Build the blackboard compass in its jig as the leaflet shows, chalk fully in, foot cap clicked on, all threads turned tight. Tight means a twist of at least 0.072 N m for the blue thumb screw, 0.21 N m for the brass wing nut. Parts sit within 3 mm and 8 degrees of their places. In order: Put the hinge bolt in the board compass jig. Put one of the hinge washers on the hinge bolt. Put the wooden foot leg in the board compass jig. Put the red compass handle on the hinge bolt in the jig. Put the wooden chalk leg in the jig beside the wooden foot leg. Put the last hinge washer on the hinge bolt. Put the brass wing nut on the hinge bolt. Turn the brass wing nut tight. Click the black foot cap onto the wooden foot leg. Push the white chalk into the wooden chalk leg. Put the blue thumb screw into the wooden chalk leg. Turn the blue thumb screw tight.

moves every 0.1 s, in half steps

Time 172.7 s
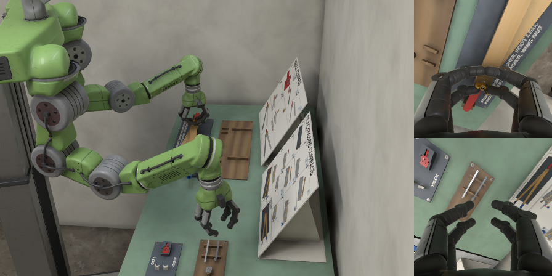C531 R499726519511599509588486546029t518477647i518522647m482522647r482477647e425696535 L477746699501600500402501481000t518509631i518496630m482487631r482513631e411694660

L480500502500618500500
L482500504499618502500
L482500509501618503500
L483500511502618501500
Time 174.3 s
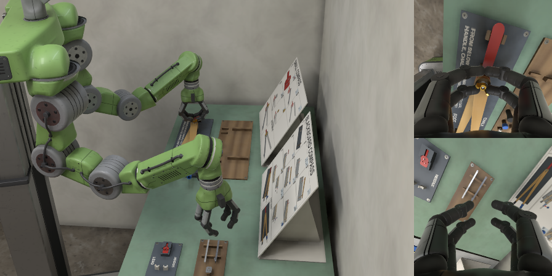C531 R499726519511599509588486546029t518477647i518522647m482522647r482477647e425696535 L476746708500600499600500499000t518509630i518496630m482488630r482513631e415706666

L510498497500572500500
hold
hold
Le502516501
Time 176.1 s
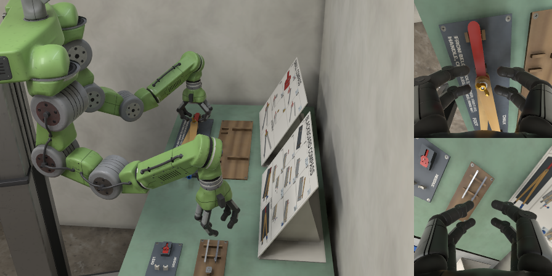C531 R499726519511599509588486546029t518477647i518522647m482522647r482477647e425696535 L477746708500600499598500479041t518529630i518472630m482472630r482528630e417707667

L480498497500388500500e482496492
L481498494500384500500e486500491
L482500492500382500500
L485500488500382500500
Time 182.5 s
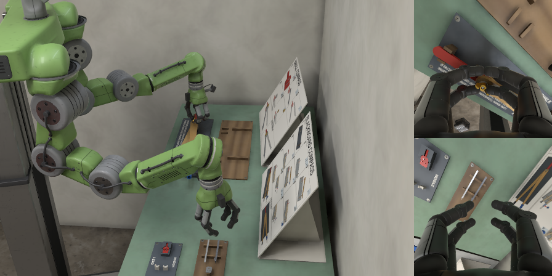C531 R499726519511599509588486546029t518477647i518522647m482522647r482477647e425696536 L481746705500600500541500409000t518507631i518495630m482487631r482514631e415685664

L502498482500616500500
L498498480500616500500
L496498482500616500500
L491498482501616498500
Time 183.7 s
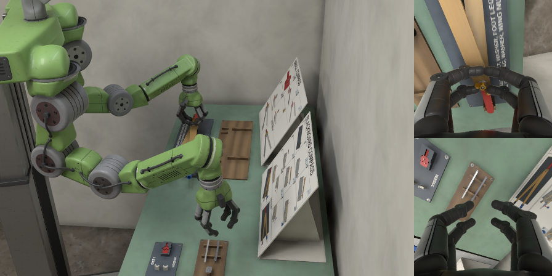C531 R499726519511599509588486546029t518477647i518522647m482522647r482477647e424695536 L475746699501600500406501535000t518507631i518495630m482487631r482514631e409697660

L484500509502616501500
L485498512500616500500
L488498515500618500500
L492498516502620501500
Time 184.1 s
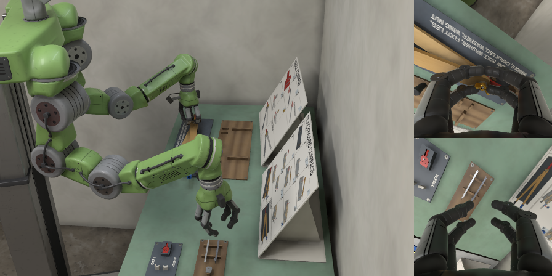C531 R499726519511599509588486546029t518477647i518522647m482522647r482477647e424695536 L472746702501600499471501596000t518508631i518495630m482486631r482515631e409701661

L495498515502612501500
L499498510502572501500
L499500504500532500500
Le504522501
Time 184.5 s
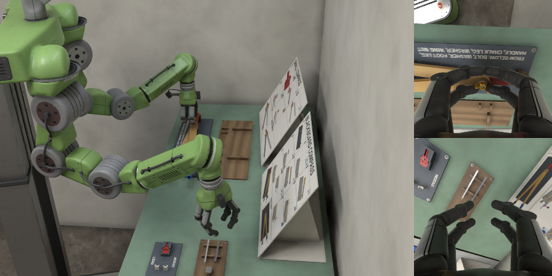C531 R499726519511599509588486546029t518477647i518522647m482522647r482477647e424695536 L472746704501600499512501599000t518508631i518495630m482485632r482516632e410702662

Le504522501
L496500499502504501500
hold
hold
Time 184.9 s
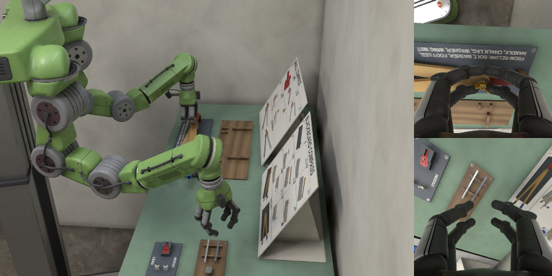C531 R499726519511599509588486546029t518477647i518522647m482522647r482477647e424695536 L472746704502600499511500599000t518508631i518495630m482485632r482516632e410704663

L497500503501528503500
L498500506501548503500
L497500503499542502500
hold
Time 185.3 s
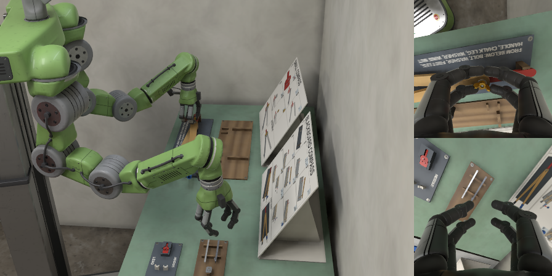C531 R499726519511599509588486546029t518477647i518522647m482522647r482477647e424695536 L473746705501600499533501594000t518508631i518495630m482485632r482520633e411705663

hold
hold
R494500513484482503500e497490516 Lt500501499i500500499m500504498r500492496
R493504527469462504500e488484528 Lt500509500i500490500m500497499r500498497e500508500
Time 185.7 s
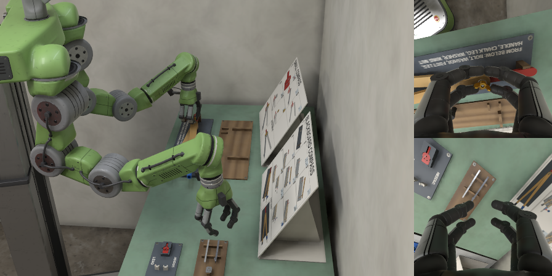C531 R498727520509600503584491554029t518477647i518522647m482522647r482477647e424695536 L473746705500600499534501594000t518509630i518495630m482486631r482520633e411704663

R495508539456446504500 Lt500517501i500480500m500489499r500505497
R499516540453442503500 L491496501t500519501i500478501m500487500r500507498
R509514541450438498500 L494480500m500485500r500508498
R517516542451436496500 L496464499501496498500t500505499i500492500m500489499r500505499
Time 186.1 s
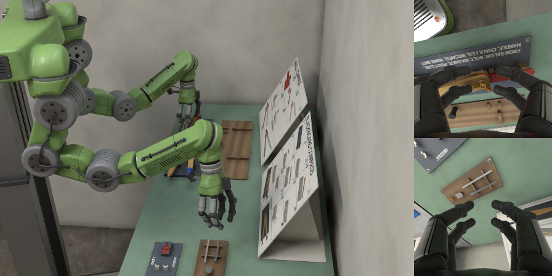C531 R500729528514596474554515583029t518477647i518522647m482522647r482477647e419696544 L472743705501600499534500594039t518528631i518473631m482473631r482527631e411705664

R529512546453438490500 L501462498501482498500t500501500m500496500r500502500
R535510552456438487500 L503472499499464496500m500501500
R540504562457436483500 L504482499498446495500
R544498570458436479500 L502488501496432494500
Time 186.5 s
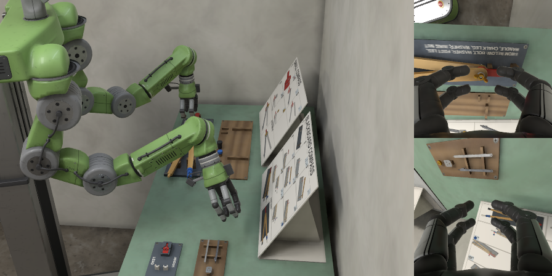C531 R508731539538582456517541590029t518477647i518522647m482522647r482477647e414702549 L473738705504600499505501600040t518528631i518472631m482471631r482528631e411701664

R544494581462436476500 L503492499494422494500t500500499
R543492591464434475500 L504492499494418494500
R537492602465434471500e463522498 L504494499492416493500
R532492610468434470500 L504494499490412492500
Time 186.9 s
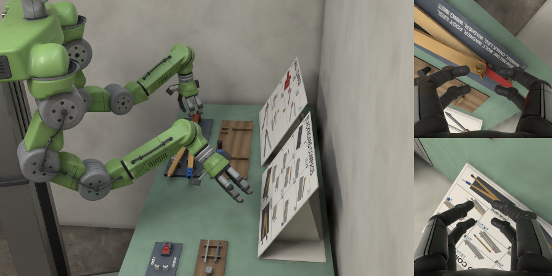C531 R518729559570561462487563577029t518477647i518522647m482522647r482477647e407707550 L474737705509600498449507586040t518528630i518472631m482472631r482528631e409698663

R524490620468432470500 L503496499489410494500
R515490628469432468500 L505494498489412494500
R503492632471432467500 L505494498487412495500
R494494633473434468500 L504494499485412495500
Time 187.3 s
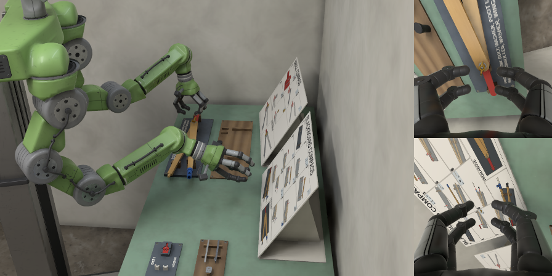C531 R521726586592537489473582550029t518477647i518522647m482522647r482477647e402711549 L476736705514599496409515538040t518528630i518472631m482472631r482528631e407695662

R482498631473436468500 L504496499483412494500
R472502630471436467500 L505494498483412494500
R458504627471436469500 L505494498483412494500
R450504622471436469500 L504494499480412495500
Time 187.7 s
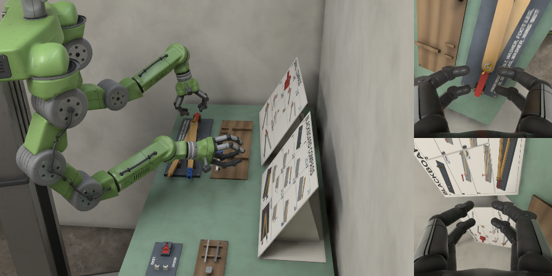C531 R517726611596520520476594523029t518477647i518522647m482522647r482477647e399715547 L477736705520598496403519483040t518528630i518472631m482472631r482528631e405693662

R440504615469436466500 L504496499479414495500
R434506606467436466500 L505494498478414497500
R429510596464436464500e495496496 L505496498478414497500e494500498
R432512587462440464500 L505494498476414496500
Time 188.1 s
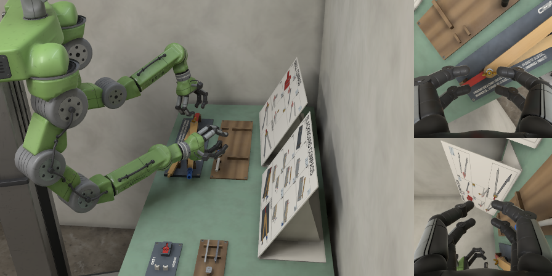C531 R501727637579508561500599488029t518477647i518522647m482522647r482477647e397715545 L479735705526596494438512422040t518528630i518472631m482472631r482528631e404691661

R440510581461444459500e506458506 L504496499474416495500e494506500
R447506579457448458500 L504494499473422497500
R451514589449444451500e518482517 L503496499484450499500e498506499
R458520591440444446500 L501496498494480500500
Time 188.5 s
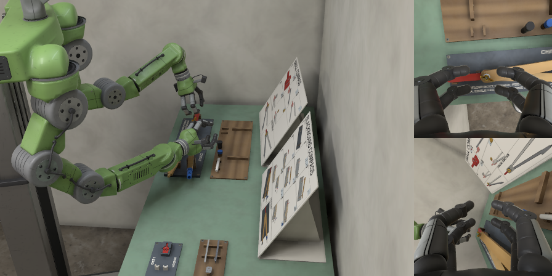C531 R490729655556509582537586466029t518477647i518523647m482522647r482477647e400709549 L480734705531595493478500402040t518528630i518472631m482472631r482528631e403691661

R479516573445454450500
R497506558449462451500 L499496497501500498500
R511508548447466450500
R524506540446472448500
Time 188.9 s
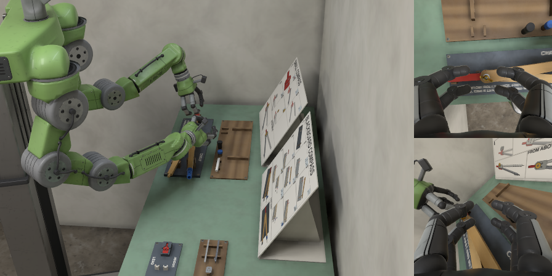C531 R489732666540522589569556455029t518477647i518523647m482522647r482477647e409705557 L480734705531595493479500402040t518528630i518472631m482472631r482528631e402692661

R538506530445476450500
R550502521445480451500
R551500511450486460500
R545496505460492469500
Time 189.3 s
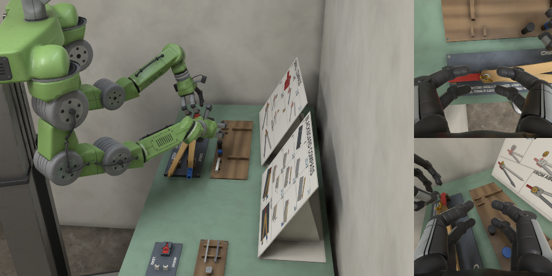C531 R500734671539543581588508454029t518477647i518523647m482523647r482477647e419698566 L480734705531595493479500402040t518528630i518472631m482472631r482528631e402692661

R525496500477496481500
L499498497
hold
R499496497
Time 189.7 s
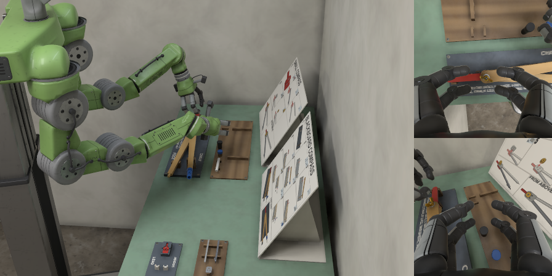C531 R502734671540547579589500455029t518477647i518523647m482523647r482477647e421696569 L480734705531595493479500402040t518528630i518472631m482472631r482528631e402692661

hold
hold
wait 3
R498516499e503494503 Le500488500
R498534499e503502503 Le500486500
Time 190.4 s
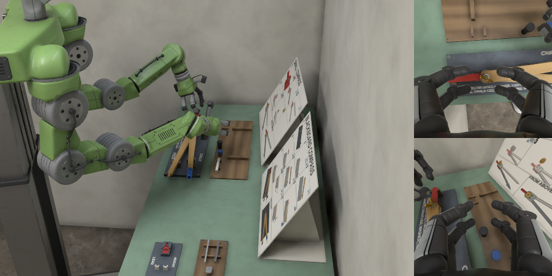C531 R502735671540547579589500455029t518477647i518523647m482523647r482477647e421696569 L480734705531595493479500402040t518528630i518472631m482472631r482528631e402691661

R499546497501502498500 L499498497
R499548497
R499534497
R497526497
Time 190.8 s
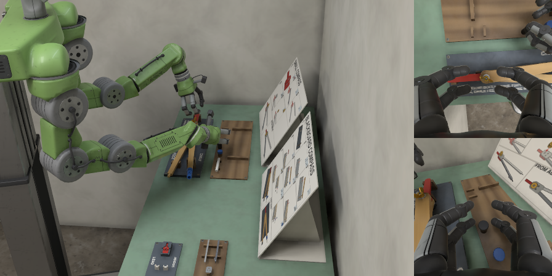C531 R502744672541546579589500454029t518477647i518523647m482523647r482477647e422698570 L480735705531595493479500402040t518528630i518472631m482472631r482528631e402690660

R499522497
R498520499
R499518497
R499518497
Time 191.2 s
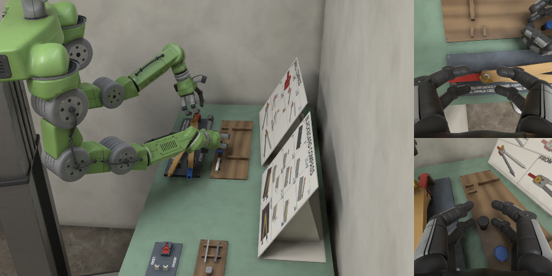C531 R502749672541546579589499454029t518477647i518523647m482523647r482477647e422700570 L480734705531595493479500402040t518528630i518472631m482472631r482528631e402690660

R499510497
hold
hold
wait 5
Rt500505500i500495500m500495500r500505500
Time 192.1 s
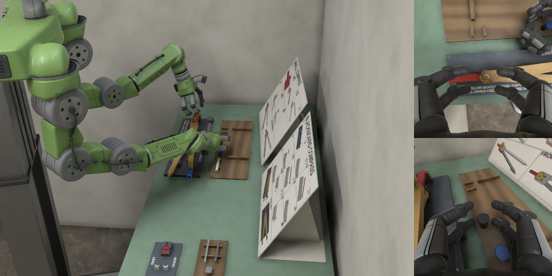C531 R502750671541546579589499454029t518477647i518523647m482523647r482477647e423701570 L480735705531595493479500402040t518528630i518472631m482472631r482528631e402690660

hold
Rt500505500i500495500m500495500r500505500
Rt500505500i500495500m500495500r500505500
Rt500505500i500495500m500495500r500505500
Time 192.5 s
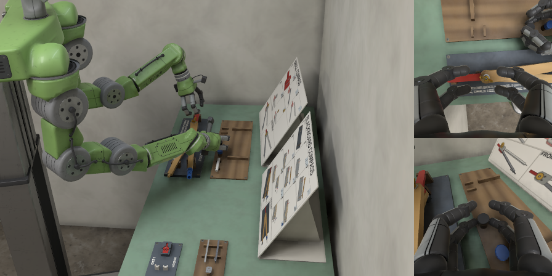C531 R502750671541546579589499454018t518483647i518517647m482517647r482483647e423701570 L480734705531595493479500402040t518528630i518472631m482472631r482528631e402690660

Rt500505500i500495500m500495500r500505500
Rt500505500i500495500m500495500r500505500
Rt500505500i500495500m500499500r500501500
Rt500505500i500495500m500500499r500500499
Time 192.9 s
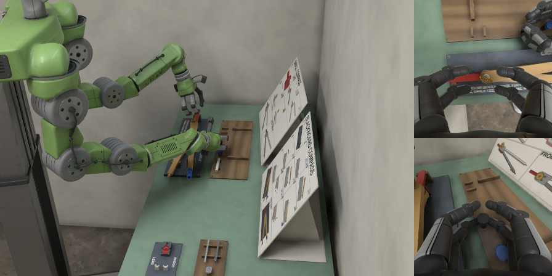C531 R502750671541546579589499454006t518490647i518512647m482515647r482485647e423701570 L480734705531595493479500402040t518528630i518472631m482472631r482528631e402690660

R499498497t500505500i500495500m500500499r500500499
Rt500505500i500495500
Rt500502499i500497499m500496499r500504499
Rt500507496i500488494m500486495r500514495
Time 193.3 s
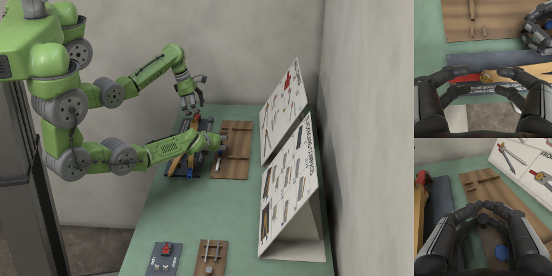C531 R502750671541546579589499454000t518494647i518508647m482515647r482485647e423701570 L480735705531595493479500402040t518528630i518472631m482472631r482528631e402690660

Rt500509494i500485492m500483493r500517493
Rt500502499i500497498m500495498r500505498
hold
Rt500501500
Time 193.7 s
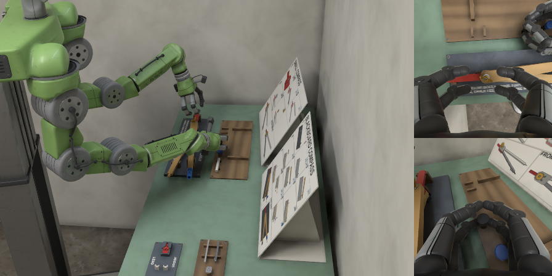C531 R502750671541546579589499454000t518494646i518507646m482514646r482486646e423701570 L480734705531595493479500402040t518528630i518472631m482472631r482528631e402690660

R499494497t500501499 L498502487t500495500i500505500m500505500r500495500
R499486497 L500506470
R497474497 L501512454499500502500i500505500m500505500r500495500
R497462497 L503514442t500498500i500505500m500505500r500495500
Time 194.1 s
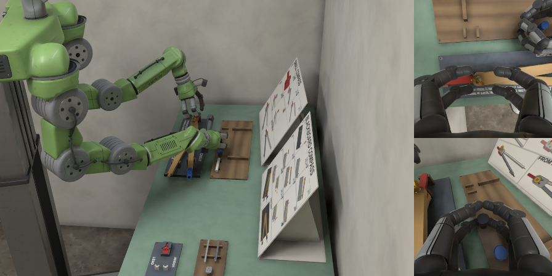C531 R502748671541546579589499454000t518494646i518507646m482514646r482486646e422700570 L480736700531595493479500402032t518524630i518476631m482476631r482524631e401691658

R497446497t500502499 L502518437t500498500i500505500m500505500r500495500
R499432497 L502518437i500505500m500505500r500495500
R489436490493492489500 L501520448t500497500i500505500m500505500r500495500
R474450476480480472500 L502522463t500497500i500505500m500505500r500495500
